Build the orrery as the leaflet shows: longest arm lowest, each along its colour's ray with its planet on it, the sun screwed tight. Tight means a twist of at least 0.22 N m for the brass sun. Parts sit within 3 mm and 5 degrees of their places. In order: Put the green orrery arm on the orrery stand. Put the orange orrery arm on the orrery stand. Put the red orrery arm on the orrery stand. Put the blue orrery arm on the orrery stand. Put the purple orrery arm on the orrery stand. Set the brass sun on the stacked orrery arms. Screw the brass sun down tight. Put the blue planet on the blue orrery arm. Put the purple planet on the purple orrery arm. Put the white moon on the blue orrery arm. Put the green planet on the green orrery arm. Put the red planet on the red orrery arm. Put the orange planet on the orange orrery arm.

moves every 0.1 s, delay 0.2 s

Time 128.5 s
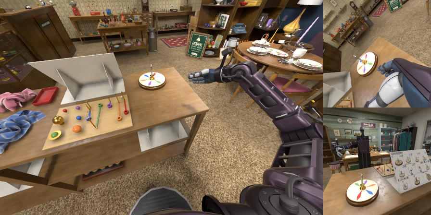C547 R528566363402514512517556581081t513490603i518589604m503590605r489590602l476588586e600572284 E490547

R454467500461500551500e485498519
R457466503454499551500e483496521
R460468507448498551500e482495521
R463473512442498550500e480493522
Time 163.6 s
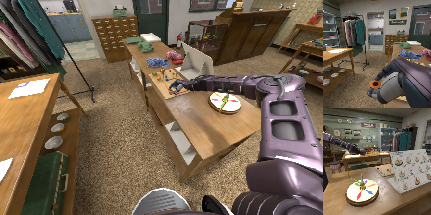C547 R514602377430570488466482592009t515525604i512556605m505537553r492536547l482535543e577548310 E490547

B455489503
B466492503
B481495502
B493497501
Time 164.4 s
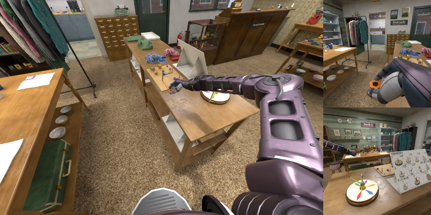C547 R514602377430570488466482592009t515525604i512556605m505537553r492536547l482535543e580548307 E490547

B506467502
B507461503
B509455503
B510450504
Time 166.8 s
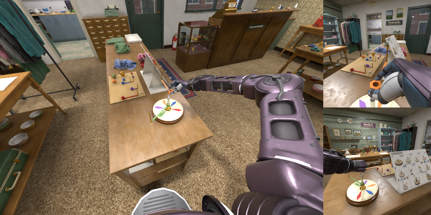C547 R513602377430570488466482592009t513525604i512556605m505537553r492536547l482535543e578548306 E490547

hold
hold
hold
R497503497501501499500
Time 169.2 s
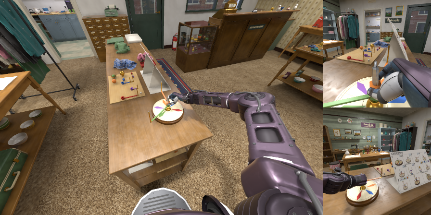C547 R511625376432573491468481593009t515526604i512556605m505537553r492536547l482535543e575565308 E490547

hold
R501500498500499500500
R501500498500498500500
R501500498500498500500
hold
R501499498500499500500
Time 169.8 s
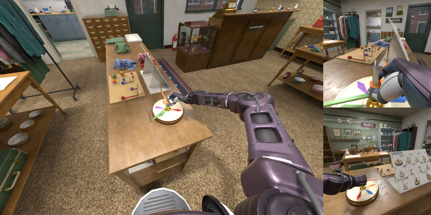C547 R511625376432573490466482592009t515526604i512556605m505537553r492536547l482535543e575565308 E490547

R500500498t500520493i505476490
Rt500507498i502491498
R501499498t500499500i500501500
Rt500497500i500503500
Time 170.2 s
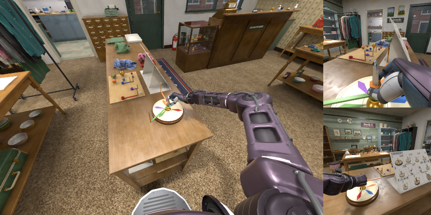C547 R511626376432573489465482592009t515525604i512556605m505537553r492536547l482535543e574565308 E490547

Rt500495500i500504500
Rt499489500i501507499m500499504r500500501l500499503
Rt498491500m500500505r500498505
Ri500502500m500500505r500499504l501498505
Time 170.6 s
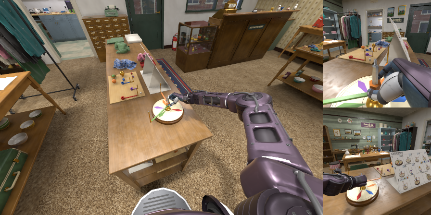C547 R511625376432573489465482592015t515522604i512562606m505537553r492536547l482535543e574565308 E490547

R499498499m500500505r500497504l500500503
R502494500m500500504r500498503l500500502
R507490502i500499500m500500503r500499503l500500501
R514488504t499500501l500500501
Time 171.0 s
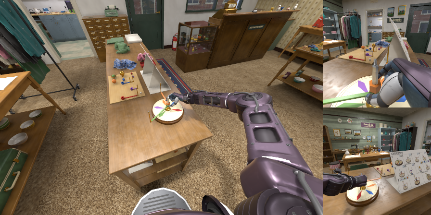C547 R511625376432573489465482592024t513514604i512565605m505537560r492534552l482534548e575565308 E490547

R518489506m500500501l500500501
R515491505r500501501
R510495503l501499501
R504497501l501499501
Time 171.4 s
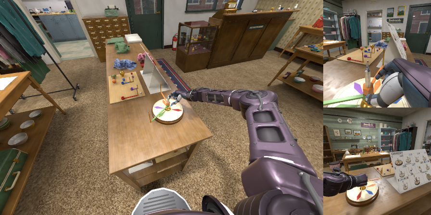C547 R518620378432573489465482592024t512514605i512564605m505537562r492533555l482534549e576562308 E490547

R501498500
hold
hold
R498488497500501500500t500501500i500499500
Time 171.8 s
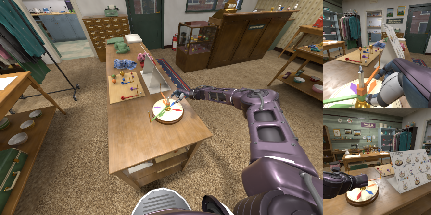C547 R519620379432573489465482592024t512514605i512564605m505537562r492534555l482533550e576562308 E490547

R497476495500503500500
R494463489500507500500
R489459483499511500500
R485467478499514500500
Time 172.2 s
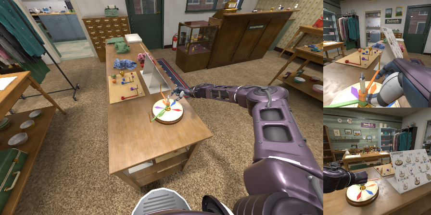C547 R518609376432573494472482594023t513515605i513564605m505537562r492534555l482533550e580555306 E490547

R482479474499517501500
R478490469498521501500
R476493465498525501500
R474494462498526501500
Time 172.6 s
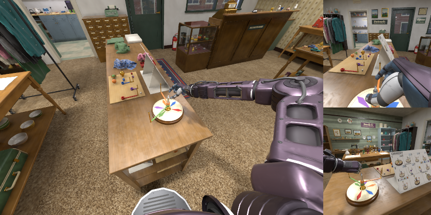C547 R511602368431572508494483598023t513515605i513564605m505537562r492534555l482533550e587547300 E490547

R475494463499525501500e488508510
R480496471499520501500e482502514
R486497481500513501500e483501512
R493499491500507500500e490501507
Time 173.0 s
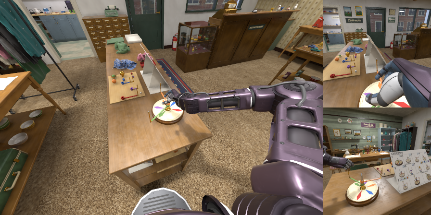C547 R502599354437571531530486594023t513515605i513564605m505537562r492534555l482533550e585550303 E490547

Re498502502
hold
hold
hold
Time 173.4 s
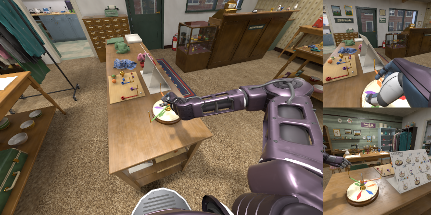C547 R501599352438571533534486593023t513515605i513564605m505537562r492534555l482533550e582550305 E490547

hold
R498500499
R498500500
R498500500
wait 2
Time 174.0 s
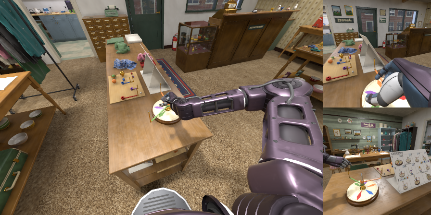C547 R501599353438571533534486593023t513515605i513564605m505537562r492534555l482533550e582550305 E490547

hold
B499502499
B497507497
B494516493
B492525488
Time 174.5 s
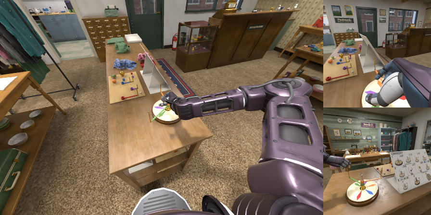C547 R500599352438571533534486593023t513515605i513564605m505537562r492534555l482533550e581550305 E490547

B489533484
B486540481
B483547477
B481554474
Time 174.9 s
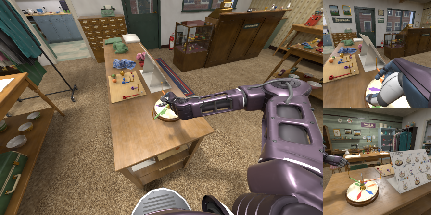C547 R500599352438571533534486593023t513515605i513564605m505537562r492534555l482533550e581550305 E490547

B480559472
B479564470
B478566469
B477569467
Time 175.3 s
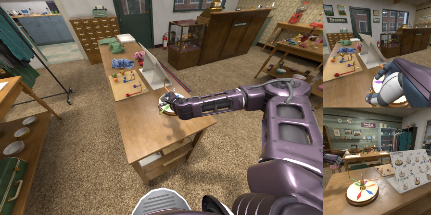C547 R500599352438571533534486593023t513515605i513564605m505537562r492534555l482533550e581550305 E490547

B476569467
B477569467
B477569468
B478567468
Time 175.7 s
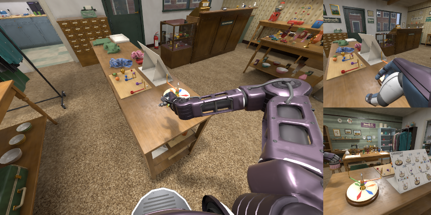C547 R500599353438571533534486593023t513515605i513564605m505537562r492534555l482533550e582550305 E490547

B479563470
B481557473
B482553475
B484545478
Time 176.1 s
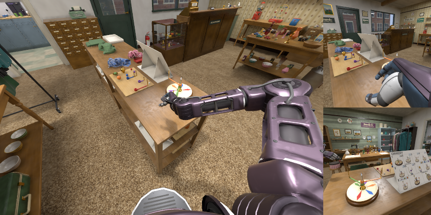C547 R501599353438571534534486593023t513515605i513564605m505537562r492534555l482533550e582550305 E490547

B486539481
B489531485
B492523489
B495515493
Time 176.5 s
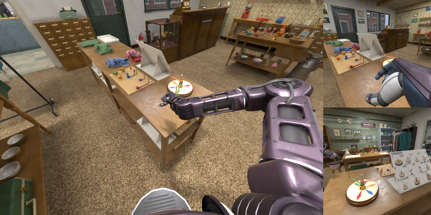C547 R501599353438571534534485593023t513515605i513564605m505537562r492534555l482533550e583550305 E490547

hold
B501504498
B506507495
B511514491
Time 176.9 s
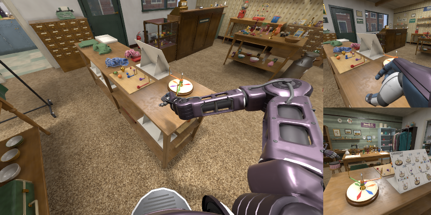C547 R501599353438571533534486593023t513515605i513564605m505537562r492534555l482533550e582550305 E490547

B516520488
B521527484
B525531481
B530536477
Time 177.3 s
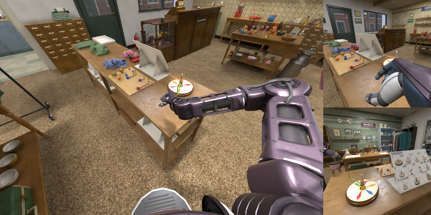C547 R500599353438571533534486593023t513515605i513564605m505537562r492534555l482533550e581550306 E490547

B533540475
B536545472
B540549469
B542551468
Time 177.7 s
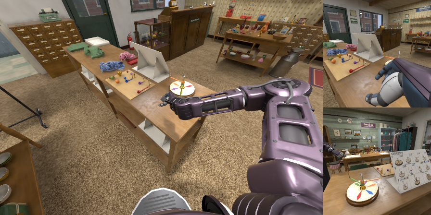C547 R500599353438571533534486593023t513515605i513564605m505537562r492534555l482533550e581550305 E490547

B545554466
B546556465
B548557464
B548558464
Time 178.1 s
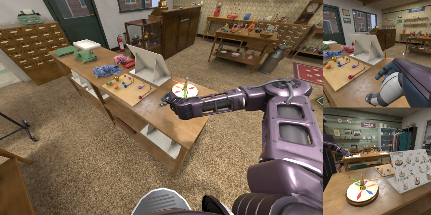C547 R500599353438571533534486593023t513515605i513564605m505537562r492534555l482533550e584550304 E490547

B548558464
B548558464
B547556464
B545554465
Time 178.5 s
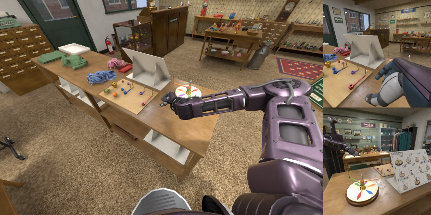C547 R501599353438571533534486593023t513515605i513564605m505537562r492534555l482533550e582550305 E490547

B543552467
B540549470
B537546471
B534542474
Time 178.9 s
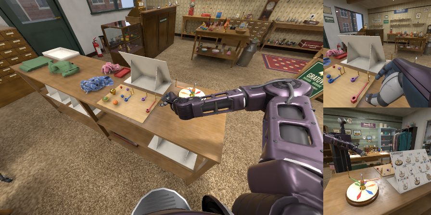C547 R501599353438571533534486593023t513515605i513564605m505537562r492534555l482533550e582550305 E490547

B531537477
B526532480
B522527483
B517522486
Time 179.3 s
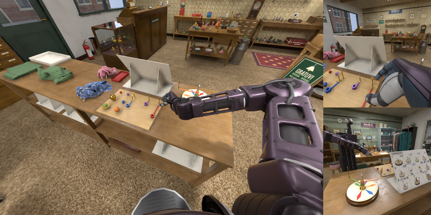C547 R501599352438571533534486593023t513515605i513564605m505537562r492534555l482533550e583550305 E490547

B512516490
B507510494
hold
hold
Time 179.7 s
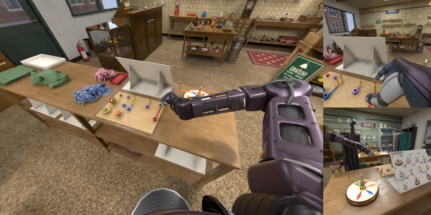C547 R501599352438571533534486593023t513515605i513564605m505537562r492534555l482533550e583550304 E490547

hold
hold
hold
R497510499e499511501
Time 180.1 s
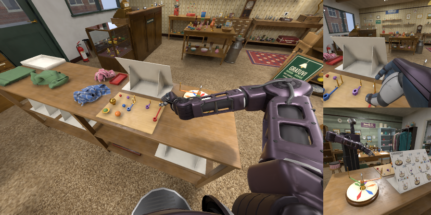C547 R500599353438571533534486593023t513515605i513564605m505537562r492534555l482533550e582550305 E490547

R497522499
R496536499
R493545499e493538502
R492551499e490545500
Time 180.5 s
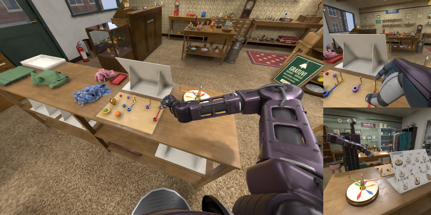C547 R500608353438571533534486593023t513515605i513564605m505537562r492534555l482533550e580557306 E490547

R493553499e491544497
R495547498500499500500e492539494
R496539498e495535491
R498527499e497527491
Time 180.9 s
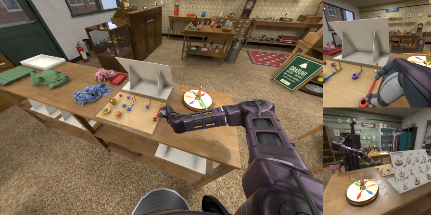C547 R497628352438571533533486593023t513515605i513564605m505537562r492534555l482533550e577574305 E490547

R499518499e497518494
R499509499
hold
R499499499
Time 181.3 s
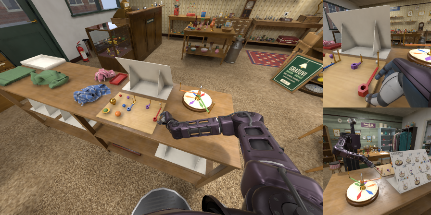C547 R497637352438571533533486593023t513515605i513564605m505537562r492534555l482533550e575583303 E490547

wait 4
R500499499
hold
hold
hold
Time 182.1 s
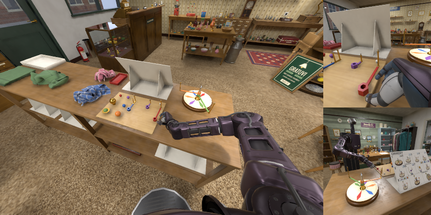C547 R497637352438571533533486593023t513515605i513564605m505537562r492534555l482533550e576582302 E490547

R490503503
R482506506
R481508506
R485508505
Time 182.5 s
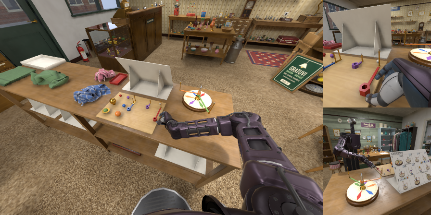C547 R493638354438571533533486593023t513515605i513564605m505537562r492534555l482533550e572584304 E490547

R490509503e490512499
R494509501e494513496
R497506499
hold
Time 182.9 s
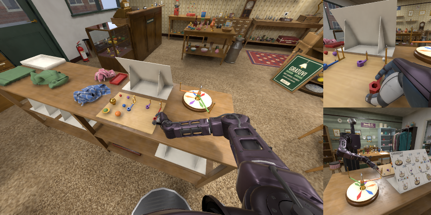C547 R489642355438571533533486593023t513515605i513564605m505537562r492534555l482533550e568588304 E490547

hold
Rt498505500i500495500
Rt499505500
Ri500495500
Rt498506500i500495500
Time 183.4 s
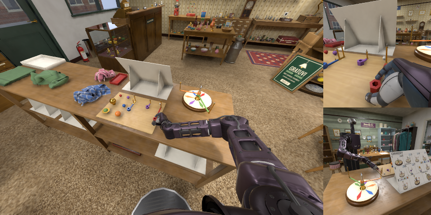C547 R489642355438571532533486593019t514517605i513561605m505537562r492534555l482533550e568589304 E490547

Ri500494500
Rt498505500i500500499
Rt498502499i500497499
Rt499513496i502486496m500500499r500500499l500500499
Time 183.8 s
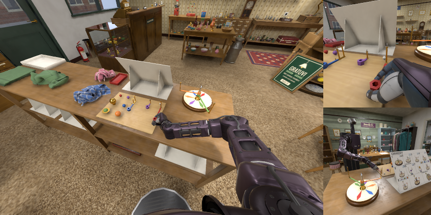C547 R489642355438571532533486593012t514523605i513558605m505537562r492534555l482533550e568589304 E490547

Rt501523491i504475492m500500497r500500497l500500498
Rt502527489i505473489
Rt500518494i502481494m500500497l501500498
Rt500513496i502486496m500500497r500500498l501500498
Rr500500498
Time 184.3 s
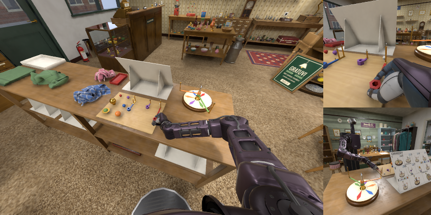C547 R489643355438571533533486593009t514524604i512555605m505537559r492534553l482533548e568589304 E490547

Rt500514496m500500497r500500498l500500498
Rr500500498l500500498
R499499500
R499494500m500500498r500500498l500501498
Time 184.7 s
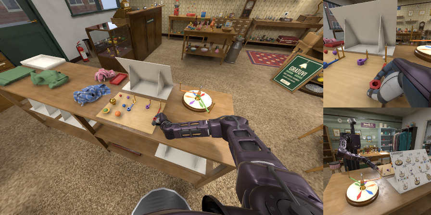C547 R489643355438571533533486593010t514524605i514556605m505537555r492534550l482533545e568589304 E490547

R500488500
R501481500500501500500
R505476502t501517494i502482494m500501498r500501499l500501499
R512469506501502500500t501520493i502479493m500501499
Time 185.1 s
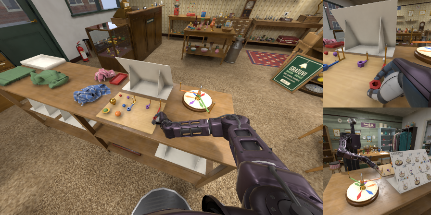C547 R489639355438571533533486593010t514524605i514556606m505537554r492534549l482534544e569587304 E490547

R520464511501504500500t501523491i503477491e517476502
R527462516501506499500t502525490i505474489r499501499
R533462519500507499500t502528488i505471487
R538468521500507500500t502529487i506470486
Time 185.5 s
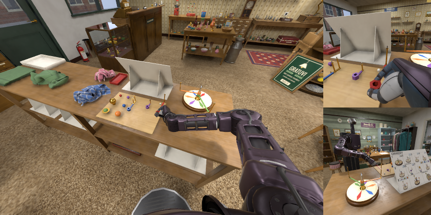C547 R497625360440571536538486591010t515525604i512556605m505538553r492535548l482535543e576578304 E490547

R543475524501508500500r500501500e522479491
R546482525501509499500
R546484526501510499500
R547486526501510499500
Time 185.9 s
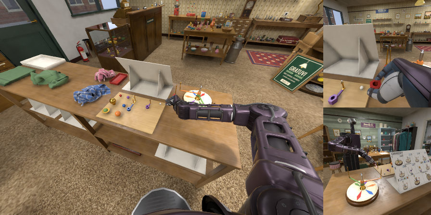C547 R514614370445571543548485586009t515525604i512556605m505538553r492536547l482535543e585570301 E490547

R547486527501509500500e513487492
R547486527501509500500
R547485526500510499500
R547486526500510499500
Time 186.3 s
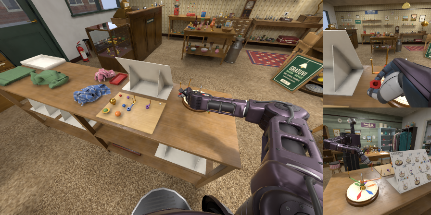C547 R534609382451571551559485579009t515525604i512556605m505538553r492536547l482535543e590565297 E490547

R546486526501509499500
R546486526501509499500e501493500
R545486525501509499500e499491502
R539488521501508500500e498493503
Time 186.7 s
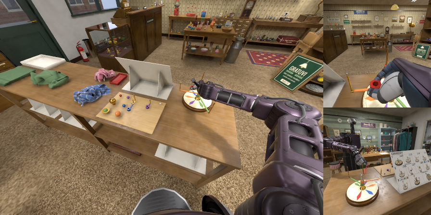C547 R554604393459572556569484571009t515525604i512556605m505538553r492536547l482535543e591562296 E490547

R531492517501507500500
R519500510500505499500
R508508504
hold
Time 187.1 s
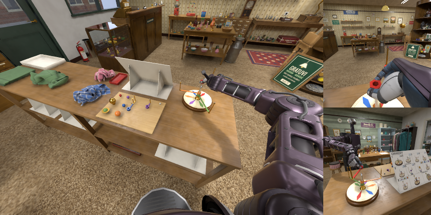C547 R568601401464571560576484564009t515525604i512556605m505538553r492536547l482535543e590560298 E490547

R499502499
hold
hold
hold
hold
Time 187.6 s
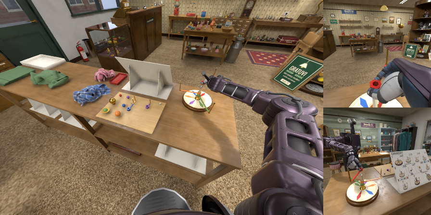C547 R568603401465572560576484563009t515525604i512556605m505538553r492536547l482535543e589561298 E490547

R499498498
Rt501528487i506470485
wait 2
R499501499501498497500
R498504500502497495500
R498507500
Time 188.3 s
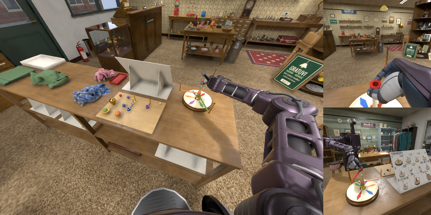C547 R568603402465572560575482564009t515525604i512555605m505538553r492536547l482535543e589561298 E490547

R498508499501499498500
R499509499
R499509499
R499510499
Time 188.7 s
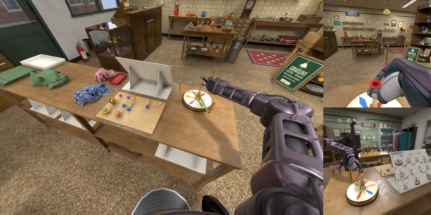C547 R568607402467572561573479565009t515525604i512555605m505538553r492536547l482535543e589564299 E490547

R499510499
R499514498
R499517498
R499519498t500527488
